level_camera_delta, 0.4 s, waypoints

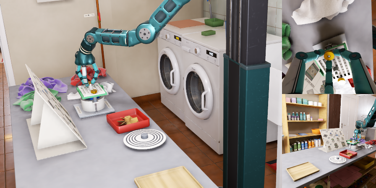R -300 571 1761, 1 100 0, 84 0 -54, 30, tips 0 -24 152, 20 12 152, -20 12 152. Base. Camera 1514, -2 35 94, 100 7 0

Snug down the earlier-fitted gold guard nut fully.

R500500502500490501499t500502500i498499500m501499500 B500500500
